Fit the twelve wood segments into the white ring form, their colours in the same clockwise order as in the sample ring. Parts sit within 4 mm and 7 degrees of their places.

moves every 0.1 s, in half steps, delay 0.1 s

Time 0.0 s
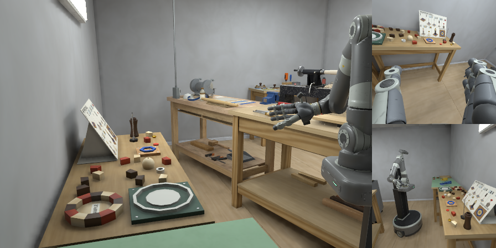C513 R608576596407530522517483597152t500408676i530590678m500590678r470590678e661480518

hold
R500496500
R500488500e500488500
R500478500e500476502
R500468500e500466504
R500460500e500460498
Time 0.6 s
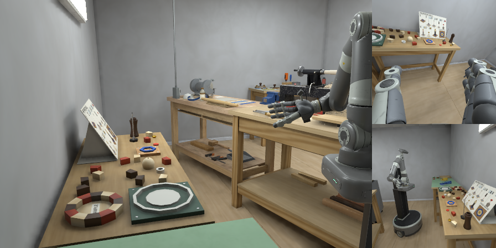C513 R608572596407530522517483597152t500408676i530590678m500590678r470590678e661477518

R500450500e500458490
R500452500e500460492
R500458500e500460498
R500462500e500460502
R500460500e500460500
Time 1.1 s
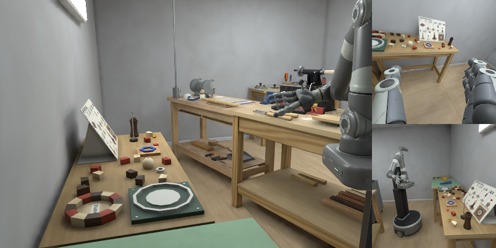C513 R608560596407530522517483597152t500408676i530590678m500590678r470590678e662466516

R500458498e500460498
R500458500e500460498
R500462500e500460502
R500462500e500460502
R500462500e500460504
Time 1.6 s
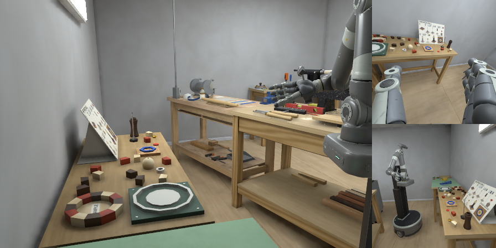C513 R608548596407530522517483597152t500408676i530590678m500590678r470590678e662455516

R500460500e500460500
R500462500e500460502
R500462500e500460502
R500460500e500460500
R500458500e500460500
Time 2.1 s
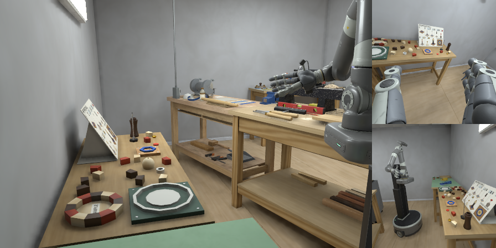C513 R608536596407530522517483597152t500408676i530590678m500590678r470590678e662441516

R500460500e500460502
R500462500e500460504
R500470500e500460510
R500480500e500468514
hold
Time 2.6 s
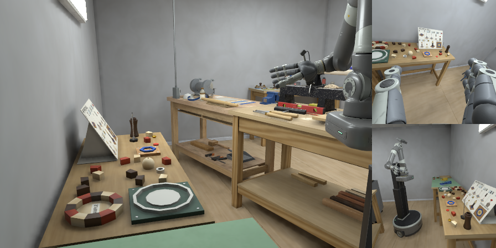C513 R608527596407530522517483597152t500408676i530590678m500590678r470590678e662431518

R500498500
hold
hold
hold
hold
B502500495
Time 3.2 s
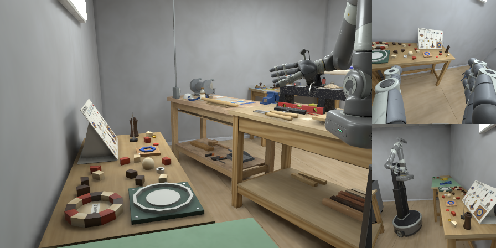C513 R608527596407530522517483597152t500408676i530590678m500590678r470590678e662430518

B507500484
B514500470
B520499457
R498500502 B524499446
B528498438
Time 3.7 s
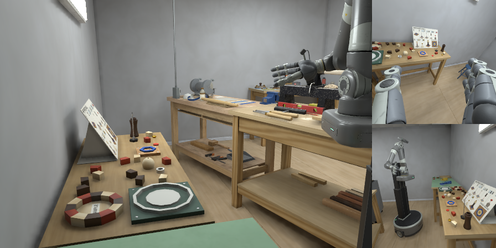C513 R610527602409530529525483595152t500408676i530590678m500590678r470590678e657430520

B531498433
B533498430
B533498428
B532498429
B530498434
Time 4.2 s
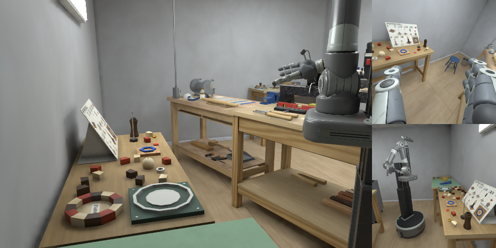C513 R621527622422530554552483584152t500408676i530590678m500590678r470590678e642430531

B527498440
B523498449
B518499461
B513499474
B507499485
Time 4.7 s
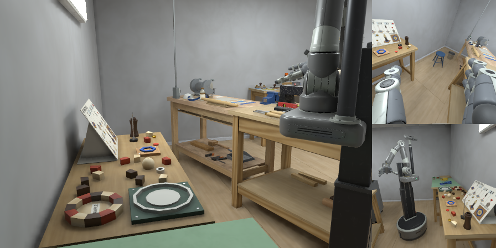C513 R632527632433530568566483573152t500408676i530590678m500590678r470590678e636430538

R499500498 B504499499
B507500514
B515500529
R495500503 B523500543
R493500504 B530501556
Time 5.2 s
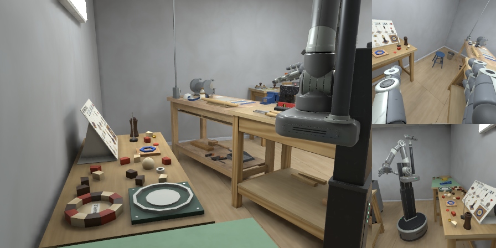C513 R627527635432530567565483574152t500408676i530590678m500590678r470590678e632430541

B535502567
R497500499 B538502572
B538502572
B537502571
B535502567
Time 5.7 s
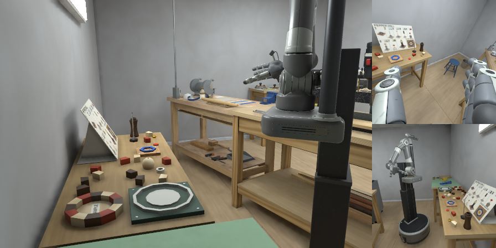C513 R584527640418530549546483587152t500408676i530590678m500590678r470590678e612430549

B531502559
B525502547
B517501533
B509501517
R506498499
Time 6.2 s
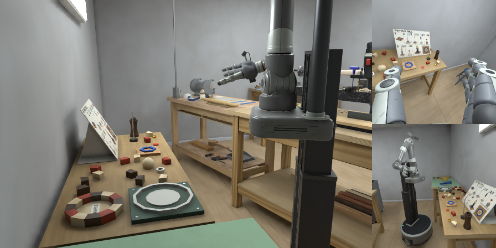C513 R548527635410530531527483595152t500408676i530590678m500590678r470590678e594430552

hold
R502500502
hold
hold
hold
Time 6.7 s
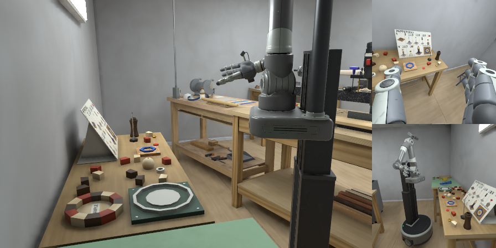C513 R548527635410530531527483595152t500408676i530590678m500590678r470590678e594430553

hold
Ri500502499r500502499
Ri500511495r500511495
Ri500517491r500517491
Ri500523487r500523487
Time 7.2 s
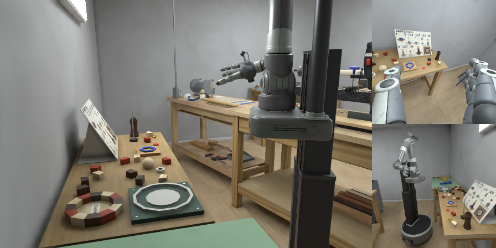C513 R548527635410530531527483595152t500408676i530599674m500590678r470599674e594430553

Ri500521487r500521487
Ri500519487r500519487
hold
hold
Ri500502498r500502498
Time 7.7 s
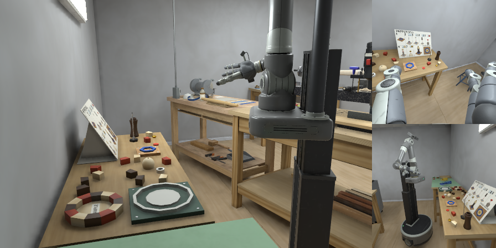C513 R548527635410530531527483595152t500407676i530623659m500590678r470623659e594430553

R494502501t500509500m500492500
R482504504500498498500t500512500m500488500
R464512500497494492500t500511500m500489500
R441522490495490488500t500509499m500490499
R423530478494488484500t500508499m500489499
R412538465494486479500t500507500m500489500
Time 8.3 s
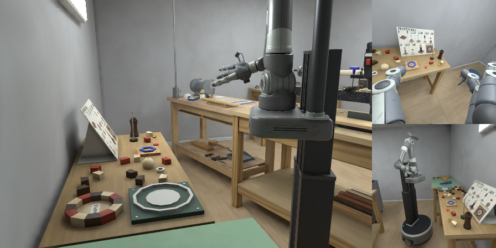C513 R540530634410535526522484596134t500420676i530622659m500577678r470622659e593430553

R409540455494484477500t500507500m500488500
R412542449496482476500t500507500m500487500
R414544447496482476500t500507500m500488500
R416544442495482474500t500508499m500488500
R417544440497482474500t500508499m500488500
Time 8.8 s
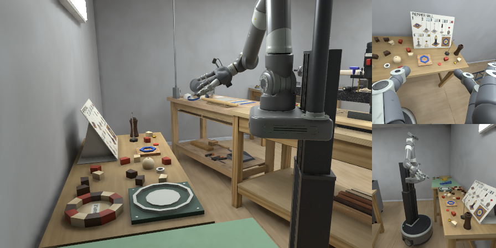C513 R513543620418556507500488599102t500431676i530622659m500557678r470622659e589430552

R419546438500482476500t500509500m500488500
R423546436500482476500t500509500m500495500
R425546433502482476500t500510500m500495500
R428546429502482476500t500510500
R430548427502482478500t500510500
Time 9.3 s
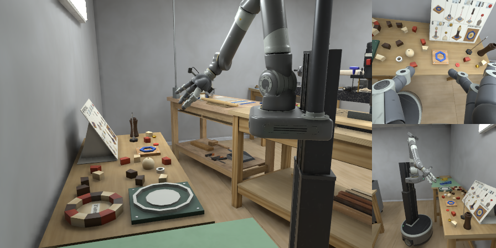C513 R493555604432573495482490598081t500442676i530622659m500546678r470622659e582431557

R434550426504482478500t500505500m500499500
R440552424506482477500t500506499i500501499m500488498r500501499
R450550425506484479500t500503500i500502498m500499500r500502498
R464550427504486483500t500505500
R480542446503490490500i500504496r500504496
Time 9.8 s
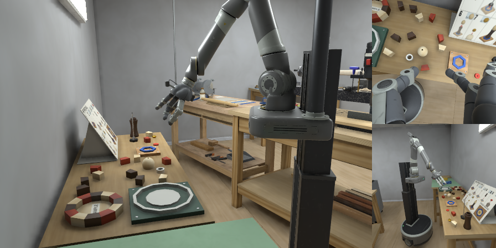C513 R475571581452587487462493592063t500452676i530621660m500538677r470621660e565436564

R495532468
R503520488500500498500
Ri500505496r500505496
R500500500
Ri500503497r500503497
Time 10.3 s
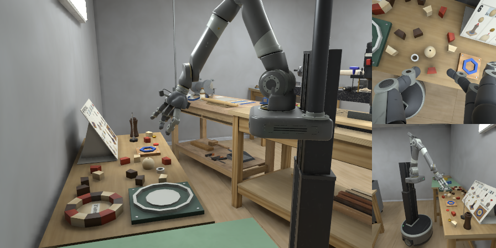C513 R474578575456589487459494591064t500454676i530623658m500542678r470623658e561437565

hold
Rt500501500i500499501m500499500r500499501
Rt500508499i500497503m500488498r500497503
Rt500503500i500499500m500497500r500499500
Rt500508499i500498501m500489498r500498502
Rt500501500i500501499m500503501r500501499
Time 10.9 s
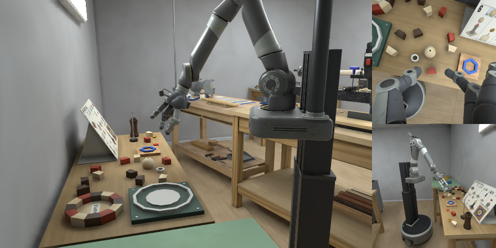C513 R474578574456589487459494591054t500458675i530624658m500536677r470624658e561437565

Ri500505496r500504496
Ri500505496r500503497
R500498500i500503497r500503497
hold
Ri500501499r500504496
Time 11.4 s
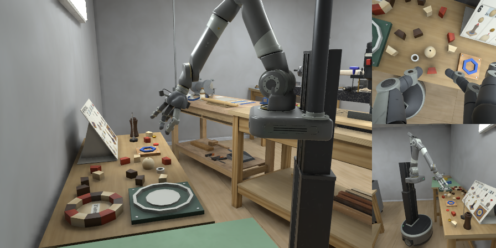C513 R474578575456589487459494591055t500460675i530624658m500538678r470622660e561437565

Ri500503497
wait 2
Rt500497500i500496503r500497503
Ri500488510r500488509
Ri500492506r500491507
Ri500486510r500485511
Ri500484510r500484510
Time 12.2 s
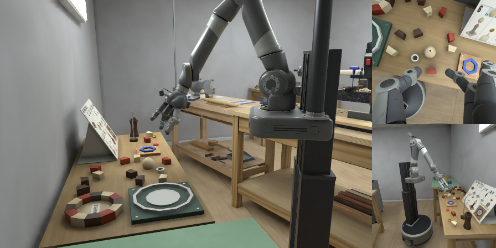C513 R474578574456589487459494591057t500458675i530612668m500538678r470613667e561437565

Ri500484509r500484509
Ri500488507r500484509
Ri500497502r500483508
Ri500503499r500483507
Ri500502499r500482506
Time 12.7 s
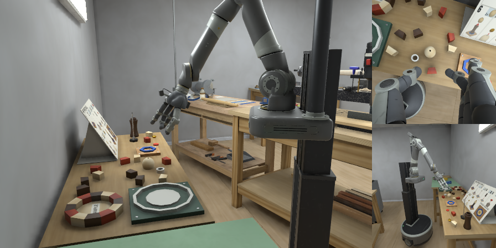C513 R474578575456589487459494591057t500457675i530593679m500538678r470586682e561437565

Ri500499500r500482505
Ri500499500r500482504
Ri500507496r500507497
Ri500507497r500507497
Ri500507497r500488501
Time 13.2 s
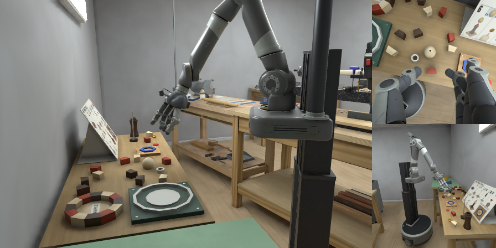C513 R474578575456589487459494591058t500457676i530591680m500538678r470569687e561437565

Ri500503498
Ri500498501r500482503
Ri500501500r500482501
Ri500504498r500482500
Ri500501499r500482500
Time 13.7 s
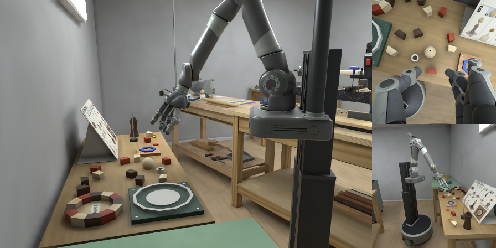C513 R474578575456589487459494591058t500457675i530593679m500538678r470549689e561437565

Ri500496501r500482499
Ri500494502r500482498
Ri500492503r500482497
Ri500491503r500482496
Ri500492503r500483495
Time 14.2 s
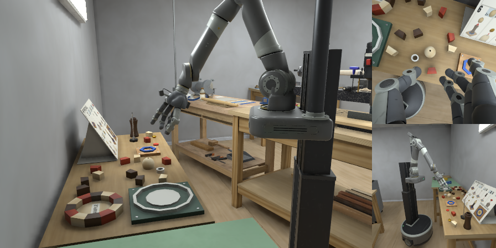C513 R474578575456589487459494591058t500457675i530589680m500538678r470524687e561437565

Ri500506496r500507499
Ri500503498r500499498
Ri500494501r500490495
Ri500487504r500483494
Ri500487503r500484494
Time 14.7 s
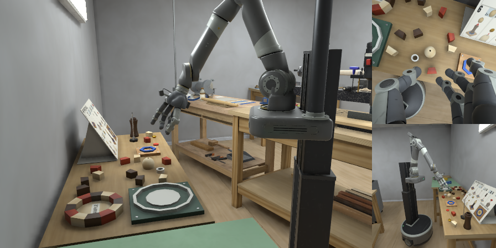C513 R474578575456589487459494591058t500457675i530583681m500538678r470509682e561437565

Ri500491502r500484492
Ri500494501
Ri500494500r500490494
Ri500495500r500494495
Ri500495500r500495495
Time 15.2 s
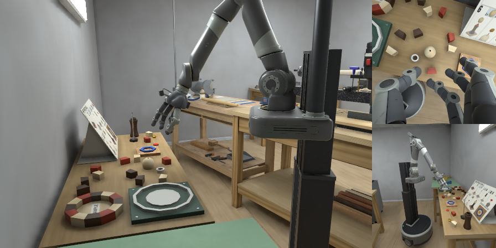C513 R474578575456589487459494591058t500457675i530569684m500538678r470490672e561437565

Ri500494500r500496496
Rr500497496
Ri500495499r500497496
Ri500505497r500507500
Ri500495499r500499497
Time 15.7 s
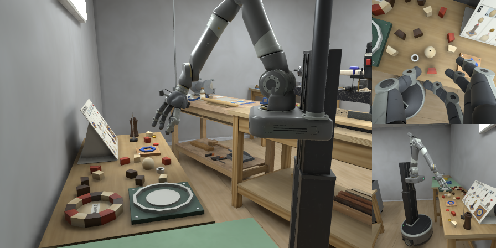C513 R474578575456589487459494591058t500457675i530561683m500538678r470484665e561437565

Ri500493499r500496495
Ri500490500r500492493
Ri500492499r500494494
Ri500493499r500496495
Ri500494499r500498495
